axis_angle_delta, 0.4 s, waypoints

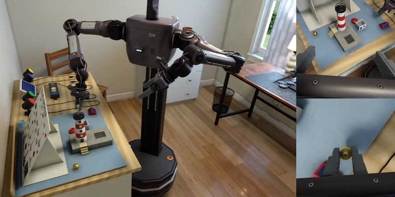R 359 -352 65, 28 -4 -96, -13 -99 0, 20. L 491 128 364, 17 -75 -63, -98 -19 -4, 110. Base. Camera 1403 462 879, -82 -28 -50, -35 94 5

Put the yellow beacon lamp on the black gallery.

right position: 5.3 3.0 7.0; rotation: 0.01 0.03 1.00 10.1; gripper: 1.5
left position: 0.0 0.1 0.0; rotation: -0.25 -0.93 0.26 0.1
base: 0.0 0.0 0.0
